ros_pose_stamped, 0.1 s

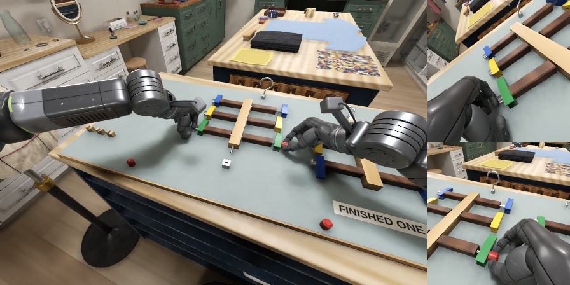R 517 -138 32, 10 54 -83, 98 -18 0, 5, tips 16 32 124, 17 59 125, 7 46 63, -10 43 56, -22 41 51. L 549 146 16, 0 -6 -100, -98 18 -1, 8, tips 18 -31 107, 18 -64 108, 7 -44 74, -10 -40 66, -22 -39 59. Base. Camera 158 12 389, 69 11 -72, 14 -99 -2
right_pose: {position: {x: 0.5174, y: -0.1376, z: 0.0320}, orientation: {x: -0.737, y: -0.611, z: -0.223, w: 0.185}}
right_gripper: {position: 0.0052}
right_thumb: {thumb_x: 0.0165, thumb_y: 0.0321, thumb_z: 0.1241}
right_index: {index_x: 0.0169, index_y: 0.0591, index_z: 0.1252}
right_middle: {middle_x: 0.0065, middle_y: 0.0456, middle_z: 0.0626}
right_ring: {ring_x: -0.0099, ring_y: 0.0432, ring_z: 0.0556}
right_little: {little_x: -0.0217, little_y: 0.0414, little_z: 0.0510}
left_pose: {position: {x: 0.5494, y: 0.1462, z: 0.0162}, orientation: {x: 0.640, y: -0.768, z: 0.021, w: 0.019}}
left_gripper: {position: 0.0078}
left_thumb: {thumb_x: 0.0178, thumb_y: -0.0307, thumb_z: 0.1068}
left_index: {index_x: 0.0178, index_y: -0.0636, index_z: 0.1077}
left_middle: {middle_x: 0.0065, middle_y: -0.0435, middle_z: 0.0738}
left_ring: {ring_x: -0.0098, ring_y: -0.0402, ring_z: 0.0661}
left_little: {little_x: -0.0215, little_y: -0.0386, little_z: 0.0594}
base: {forward: 0.0000, left: 0.0000, turn_left: 0.000}

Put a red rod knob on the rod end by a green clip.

right_pose: {position: {x: 0.5187, y: -0.1326, z: 0.0319}, orientation: {x: -0.736, y: -0.610, z: -0.225, w: 0.187}}
right_gripper: {position: 0.0000}
right_thumb: {thumb_x: 0.0185, thumb_y: 0.0502, thumb_z: 0.1181}
right_index: {index_x: 0.0188, index_y: 0.0431, index_z: 0.1192}
right_middle: {middle_x: 0.0065, middle_y: 0.0452, middle_z: 0.0630}
right_ring: {ring_x: -0.0103, ring_y: 0.0427, ring_z: 0.0557}
right_little: {little_x: -0.0212, little_y: 0.0411, little_z: 0.0514}
left_pose: {position: {x: 0.5494, y: 0.1462, z: 0.0164}, orientation: {x: 0.640, y: -0.768, z: 0.021, w: 0.019}}
left_gripper: {position: 0.0081}
left_thumb: {thumb_x: 0.0179, thumb_y: -0.0308, thumb_z: 0.1068}
left_index: {index_x: 0.0178, index_y: -0.0635, index_z: 0.1081}
left_middle: {middle_x: 0.0065, middle_y: -0.0439, middle_z: 0.0737}
left_ring: {ring_x: -0.0099, ring_y: -0.0402, ring_z: 0.0654}
left_little: {little_x: -0.0213, little_y: -0.0386, little_z: 0.0595}
base: {forward: 0.0001, left: -0.0001, turn_left: 0.000}
